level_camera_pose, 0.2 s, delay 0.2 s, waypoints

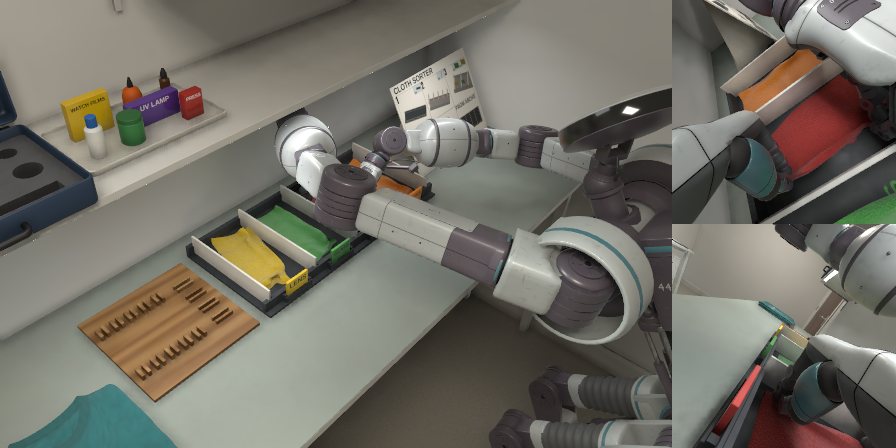R 67 1094 1359, -22 94 -26, -62 -34 -71, 0, tips 19 49 152, 32 55 152, 5 63 156. L -58 1093 1482, -25 95 -21, -63 -32 -71, 0, tips 19 -46 154, 26 -64 155, 7 -60 155. Base. Camera 1131, 1 63 78, 100 -2 0
R517774590478594474438466429000t500500500i500500500m500500500 L486773621475595479437468429000t500500500i500500500m500500500 B500500500

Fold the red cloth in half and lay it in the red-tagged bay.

R517773590478594475438467429014t503489501i497521502m501514499 L486773621476595480437469429015t503508500i503485501m499484500 B500501500
